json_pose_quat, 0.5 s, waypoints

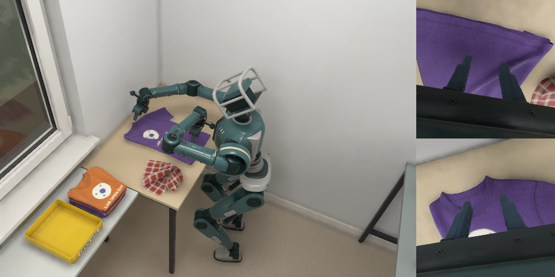R 647 -199 91, 30 -11 -95, -30 -95 1, 44. L 272 -80 91, 8 -3 -100, 29 96 0, 44. Base. Camera 91 1478 1649, 5 -71 -70, -99 -14 7
{"right": {"position": [0.647, -0.199, 0.091], "rotation": [0.032, 0.976, -0.147, 0.159], "gripper": 0.044}, "left": {"position": [0.272, -0.080, 0.091], "rotation": [0.041, 0.146, 0.988, -0.007], "gripper": 0.044}, "base": [0.000, 0.000, 0.000]}

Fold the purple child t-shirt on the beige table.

{"right": {"position": [0.631, -0.227, 0.060], "rotation": [0.034, 0.973, -0.146, 0.173]}, "left": {"position": [0.229, -0.136, 0.061], "rotation": [0.001, 0.146, 0.989, 0.000]}}
